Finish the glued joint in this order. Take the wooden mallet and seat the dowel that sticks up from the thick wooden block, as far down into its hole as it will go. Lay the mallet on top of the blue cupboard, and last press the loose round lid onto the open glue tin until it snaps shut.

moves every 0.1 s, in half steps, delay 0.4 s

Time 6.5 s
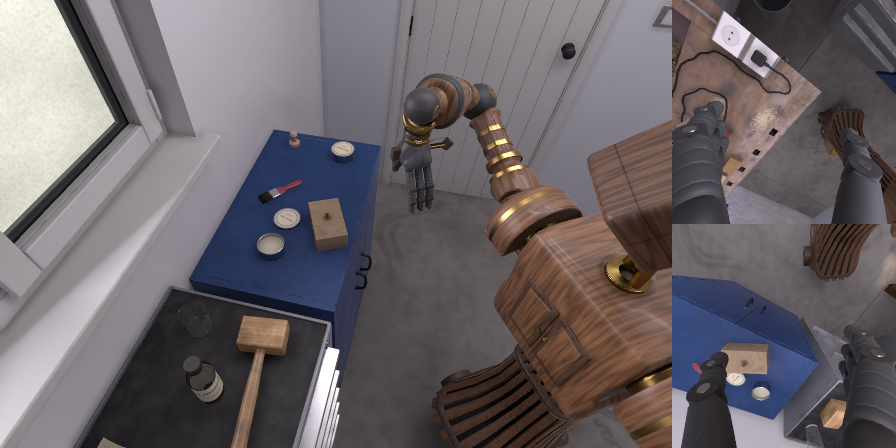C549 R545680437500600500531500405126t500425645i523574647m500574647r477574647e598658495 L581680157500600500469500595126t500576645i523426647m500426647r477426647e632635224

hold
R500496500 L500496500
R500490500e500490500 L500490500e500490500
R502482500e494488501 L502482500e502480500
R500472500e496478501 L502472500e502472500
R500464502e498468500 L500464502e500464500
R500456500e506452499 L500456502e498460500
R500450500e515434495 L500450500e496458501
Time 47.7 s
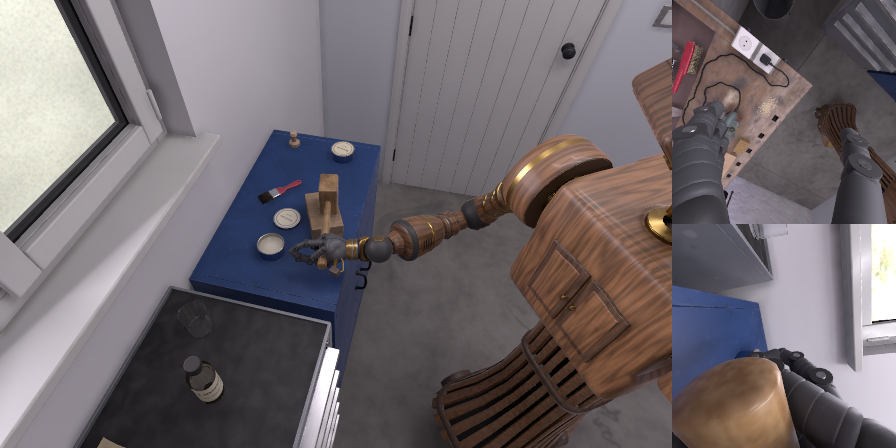C549 R470726419400507504494401510000t500489642i523466548m500497647r477467549e606727453 L580645157500600500469500595126t500576645i523426647m500426647r477426647e632600224

R497408515526508515500
R494400520518510519500
R501584485461494490500
R509614484454492483500
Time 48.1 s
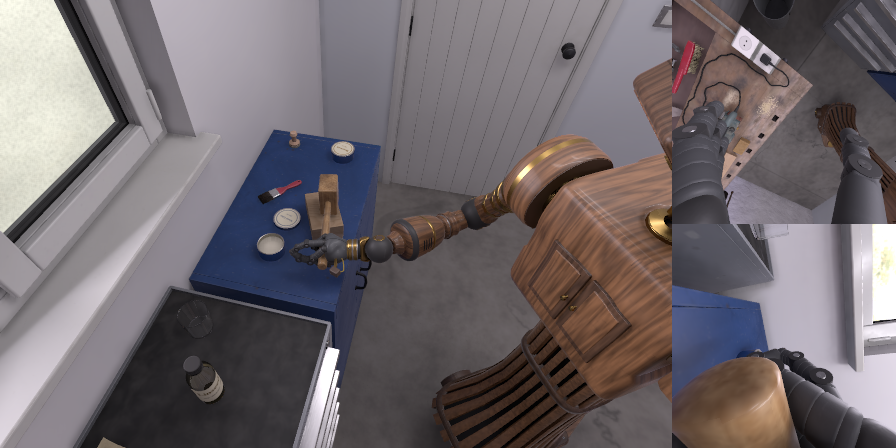C549 R470726419400508504493401510000t500489642i523466548m500497647r477467549e606727453 L580645157500600500469500595126t500576645i523426647m500426647r477426647e632600224

R501408516515508513500
R495378526517510521500
R497558495464496493500
R503636483453494481500
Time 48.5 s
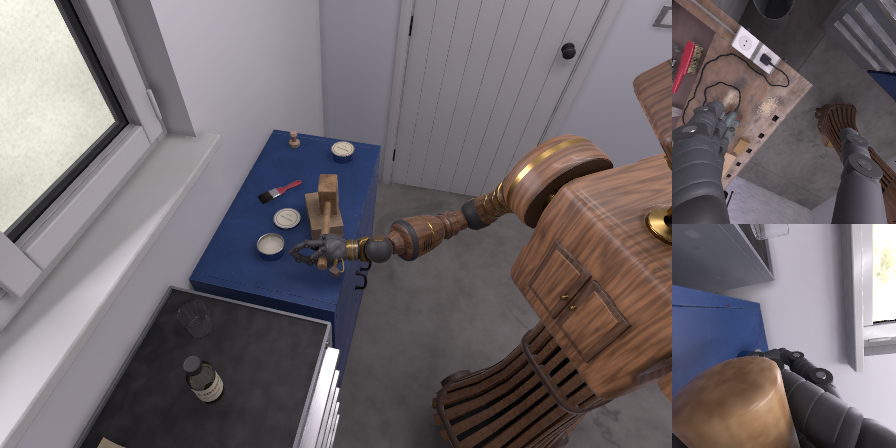C549 R470726419400507504493401510000t500489643i523466548m500497647r477467549e606728453 L580645157500600500469500595126t500576645i523426647m500426647r477426647e632600224

R498470500520506508500
R497428507528508517500
R502568481475496497500
R510608478460492486500
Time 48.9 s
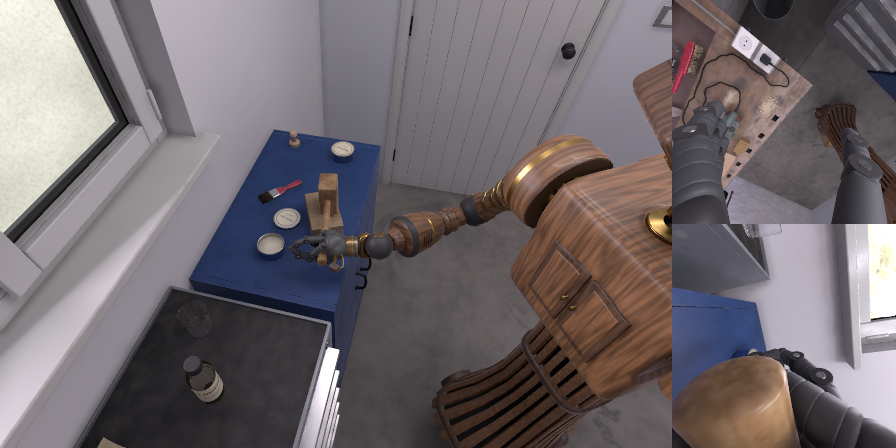C549 R470727420400509504492401514000t500489643i523466548m500497647r477467550e605726456 L580645157500600500469500595126t500576645i523426647m500426647r477426647e632600224

R499422515513506512500
R492366530519512523500
R495534497469498498500
R506630480447492480500
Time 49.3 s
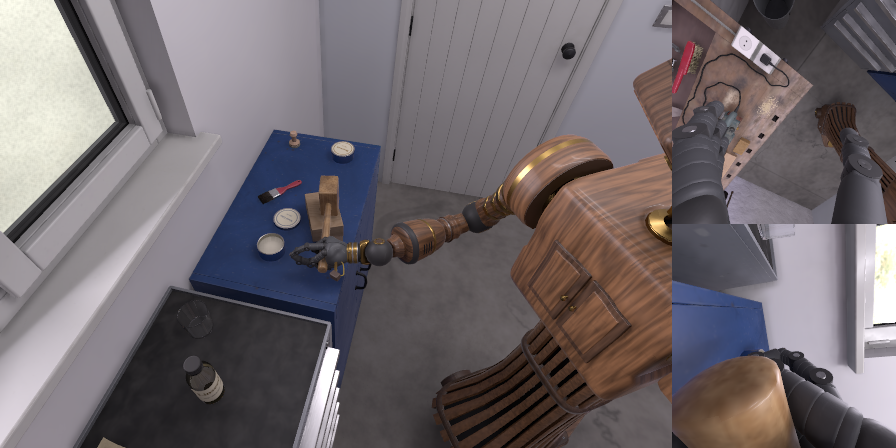C549 R471731418400509504492401507000t500489643i523466548m500497647r477467550e607729451 L580645157500600500469500595126t500576645i523426647m500426647r477426647e632600224

R503456505502504508500
R497360527523512522500
R495512503476502501500
R502644479447492478500
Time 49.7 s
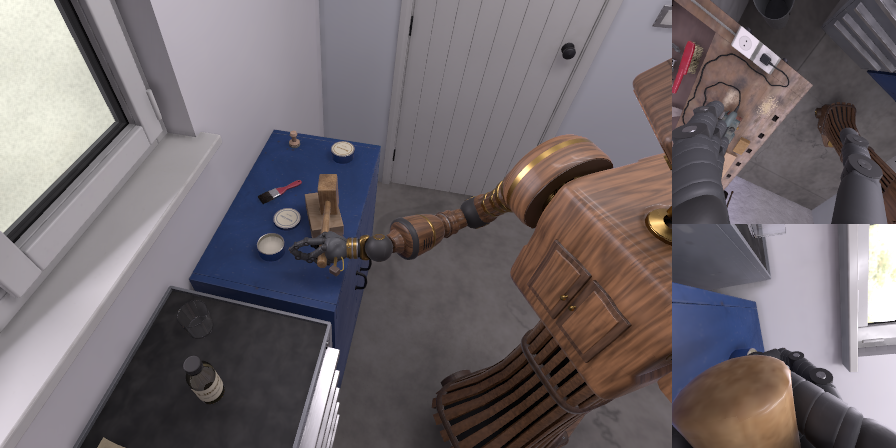C549 R470724420400506505494400507000t500489643i523466548m500497647r477467549e605727454 L580645157500600500469500595126t500576645i523426647m500426647r477426647e632600224

R501516496504502501500
R496416509534508517500
R497536486488496502500
R506626472456490483500
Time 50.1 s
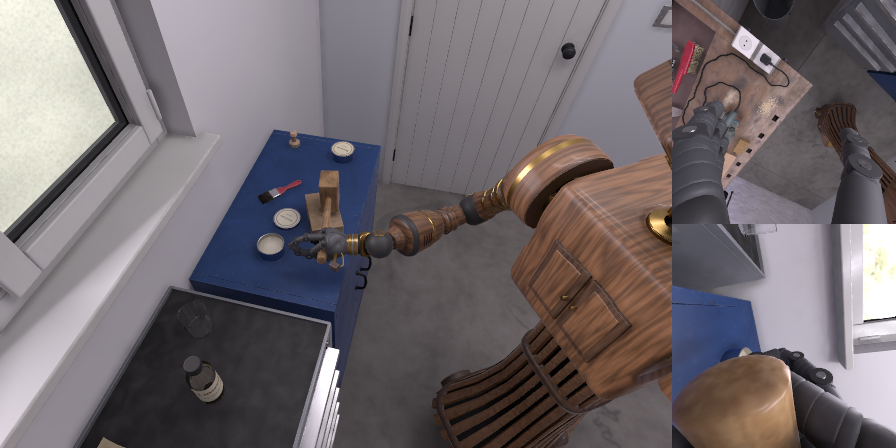C549 R470726420400508505493401513000t500489643i523466548m500497647r477467549e604726456 L580645157500600500469500595126t500576645i523426647m500426647r477426647e632600224

R503470505501502506500
R492358532523512524500
R491494506479502506500
R503642477441488480500
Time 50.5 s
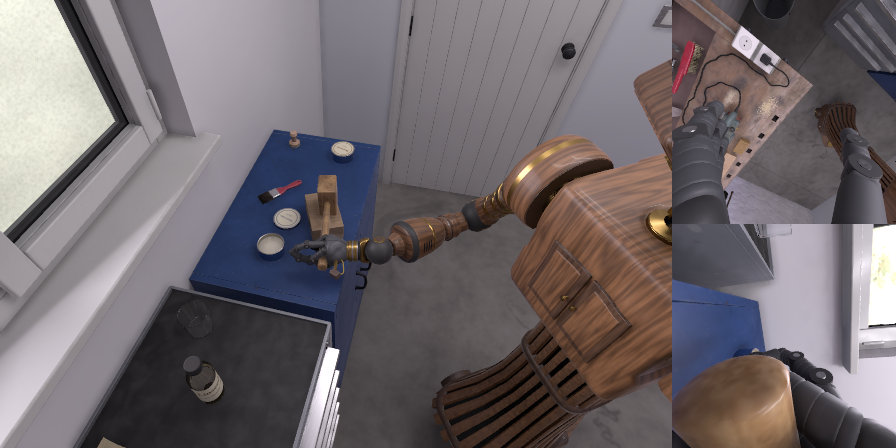C549 R471730418400508504492401506000t500488643i523466548m500497647r477467550e606728452 L580645157500600500469500595126t500576645i523426647m500426647r477426647e632600224

R506506499485498499500
R498330531534514526500
R487342527529512531500
R494436509
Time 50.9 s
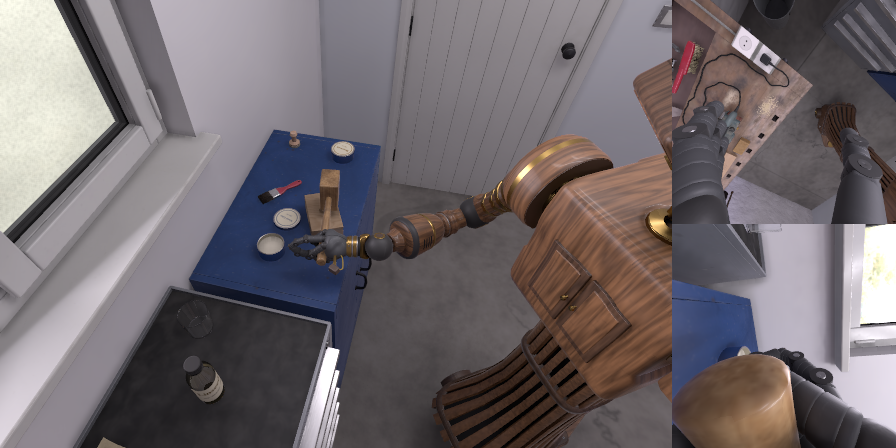C549 R470727420400507505493401509000t500489643i523466548m500497647r477467549e605727454 L580645157500600500469500595126t500576645i523426647m500426647r477426647e632600224

R500488502500502502500
hold
R505492497
R503518493497498496500
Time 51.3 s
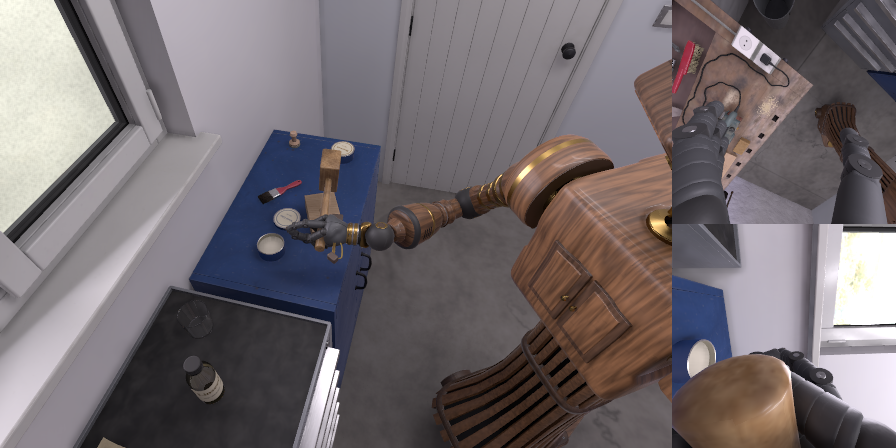C549 R470706423401496510504400493000t500489643i523465548m500497647r477467549e601723460 L581645157500600500469500595126t500576645i523426647m500426647r477426647e632600224

R506636470467488476500
R513718452445480462500
R507544484490494490500
R499354527532514518500
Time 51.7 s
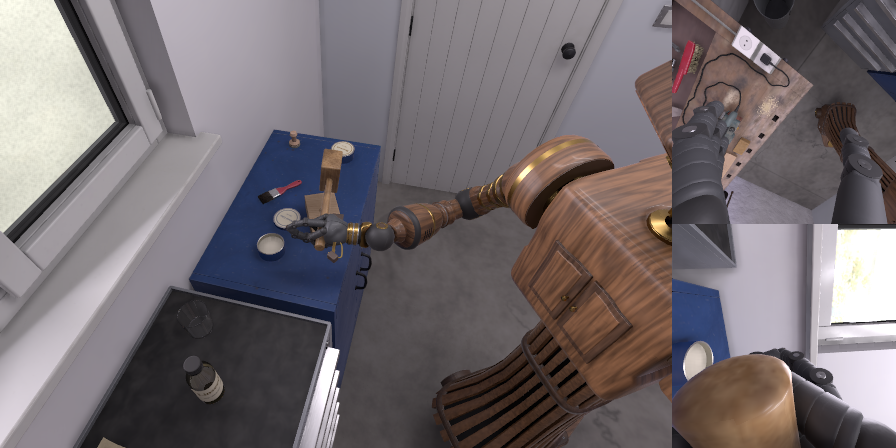C549 R470704423401494511506400495000t500489643i523465548m500497647r477467549e601723460 L581645156500600500469500595126t500576645i523426647m500426647r477426647e632600224

R496456511495506507500
R503646477448490476500
R503574487484498491500
R497408513538510517500
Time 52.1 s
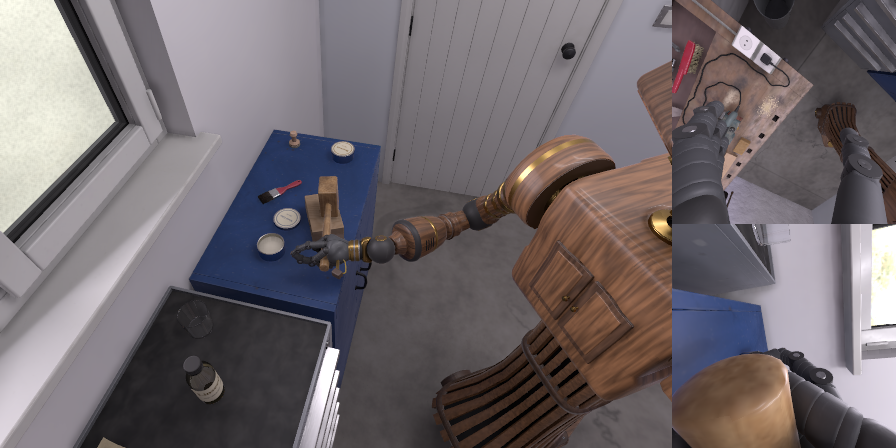C549 R471721418400505505495400505000t500489643i523465548m500497647r477467549e606728453 L581645156500600500469500595126t500576645i523426647m500426647r477426647e632600224

R494490499504502509500
R506640470455488481500
R507542493480496494500
R496354529527512521500
